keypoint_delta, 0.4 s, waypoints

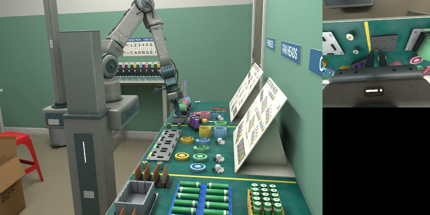R 75 428 1556, 22 97 -4, 16 0 99, 13. Base. Camera 1285, -1 24 97, 100 4 0

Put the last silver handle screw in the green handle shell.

R506529500500501499500501499 B500500500
